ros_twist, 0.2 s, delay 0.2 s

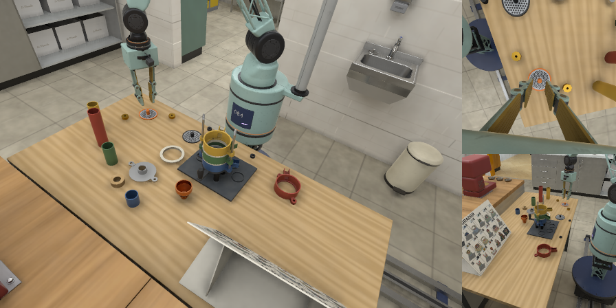R 446 -337 90, 0 1 -100, 92 -38 -1, 36. Base. Camera 1131 468 774, -64 -32 -70, -54 84 11

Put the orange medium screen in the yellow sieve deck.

twist: {linear: {x: 0.005, y: -0.002, z: -0.105}, angular: {x: 0.00, y: 0.00, z: 0.00}}
gripper: {position: 0.036}
cmd_vel: {linear: {x: 0.000, y: 0.000}, angular: {z: 0.00}}
